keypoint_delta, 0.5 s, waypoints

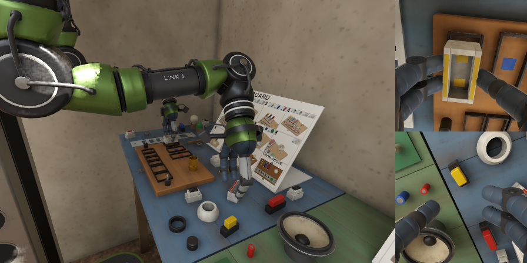R 90 268 378, 0 100 0, -18 0 98, 41, tips 0 -30 146, 12 28 147, -12 28 147. L -107 346 819, -1 100 3, 45 3 -89, 25, tips 0 21 144, 12 -22 146, -12 -22 146. Base. Camera 1226, 1 36 93, 100 -3 0

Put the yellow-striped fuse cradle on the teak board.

R500500500501500496499500505t500499500i500500500m500500500 L501507498495501517508501490t500474487i500524491m500524491 B500500500
